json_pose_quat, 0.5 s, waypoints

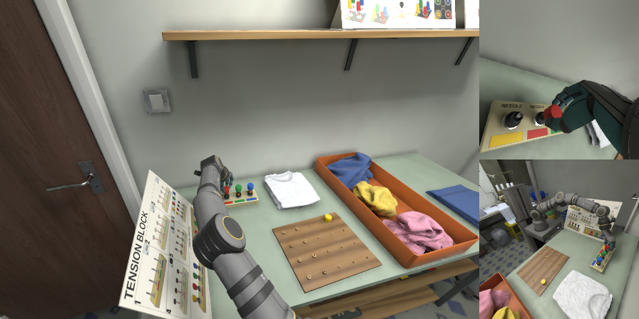R 673 17 892, 0 1 -100, 73 -69 -1, 25, tips 13 20 105, 21 57 105, 6 58 106. Base. Camera 26 136 1482, 80 -22 -56, -27 -96 0
{"arm": {"position": [0.673, 0.017, 0.892], "rotation": [0.004, -0.918, -0.396, 0.000], "gripper": 0.025, "thumb": [0.013, 0.020, 0.105], "index": [0.021, 0.057, 0.105], "middle": [0.006, 0.058, 0.106]}, "base": [0.000, 0.000, 0.000]}

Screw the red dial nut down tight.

{"arm": {"position": [0.672, 0.017, 0.891], "rotation": [0.000, -0.586, -0.810, 0.002], "gripper": 0.029, "thumb": [0.013, 0.019, 0.105], "index": [0.021, 0.059, 0.105], "middle": [0.006, 0.060, 0.106]}}
